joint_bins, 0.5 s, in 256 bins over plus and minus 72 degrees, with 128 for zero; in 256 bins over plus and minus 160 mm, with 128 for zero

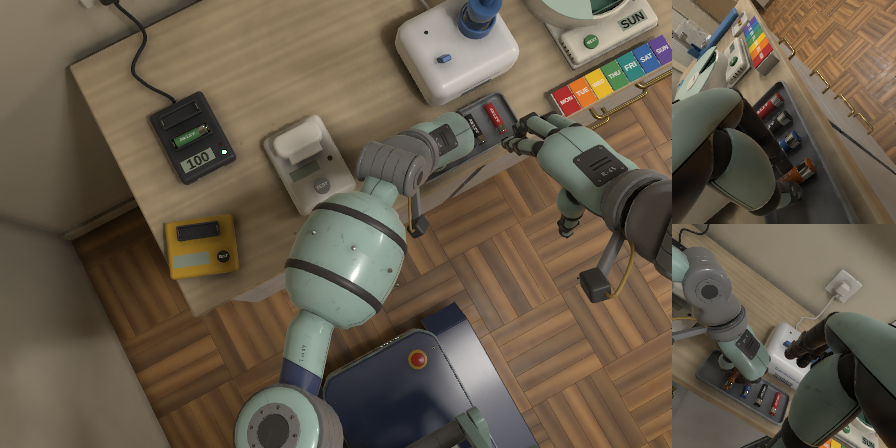R joints 58 57 -42 133 56 -100 58, 474 -236 234, 0 0 -100, 100 0 0, 96, tips 15 -12 123, 21 106 124, 4 106 125, -13 107 122. L joints 70 -11 -83 43 88 -46 -48, 595 -210 20, 19 -3 -98, 0 100 -3, 1, tips 15 -35 124, 16 -58 126, 7 -44 67, -10 -41 59. Torso joints 441. Camera 459 36 930, 12 -7 -99, -47 -88 0

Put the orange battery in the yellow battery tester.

128 128 128 128 128 128 128 255 128 128 128 128 128 128 128 128 128 128 128 128 136 136 120 144 126 130 151 0 128 128 128 128 128 128 128 127 126 128 127 127 128
